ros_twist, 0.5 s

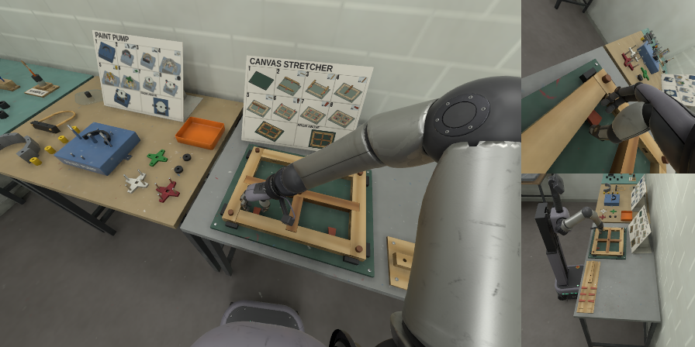R 403 53 34, 3 -1 -100, 12 99 0, 33, tips 13 17 105, 21 64 105, 5 61 106, -8 34 55. Base. Head 7 53. Camera 124 7 581, 59 7 -80, 12 -99 0

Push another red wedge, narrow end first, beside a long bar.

twist: {linear: {x: -0.001, y: -0.001, z: 0.045}, angular: {x: 0.00, y: 0.00, z: 0.00}}
gripper: {position: 0.031}
thumb: {thumb_x: 0.000, thumb_y: 0.000, thumb_z: 0.000}
index: {index_x: -0.001, index_y: -0.005, index_z: 0.000}
middle: {middle_x: 0.000, middle_y: 0.000, middle_z: 0.000}
ring: {ring_x: 0.000, ring_y: 0.000, ring_z: 0.000}
cmd_vel: {linear: {x: 0.000, y: 0.000}, angular: {z: 0.000}}
head: {pan: 0.00, tilt: 0.00}
